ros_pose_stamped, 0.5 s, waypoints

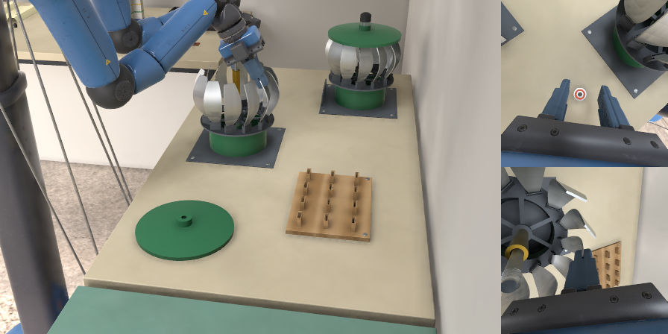R 486 68 196, 47 -7 -88, 87 -13 48, 1. L 461 325 102, 25 -44 -86, -87 -50 1, 46. Base. Camera 424 -1307 750, 2 87 -50, 100 -3 -1
right_pose: {position: {x: 0.4859, y: 0.0678, z: 0.1962}, orientation: {x: 0.733, y: 0.634, z: 0.162, w: 0.185}}
right_gripper: {position: 0.0013}
left_pose: {position: {x: 0.4610, y: 0.3250, z: 0.1024}, orientation: {x: 0.836, y: -0.484, z: 0.224, w: 0.133}}
left_gripper: {position: 0.0457}
base: {forward: 0.0000, left: 0.0000, turn_left: 0.000}

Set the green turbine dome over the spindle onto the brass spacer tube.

right_pose: {position: {x: 0.4838, y: 0.0686, z: 0.1996}, orientation: {x: 0.734, y: 0.633, z: 0.162, w: 0.185}}
right_gripper: {position: 0.0133}
left_pose: {position: {x: 0.4609, y: 0.3249, z: 0.1025}, orientation: {x: 0.836, y: -0.484, z: 0.224, w: 0.133}}
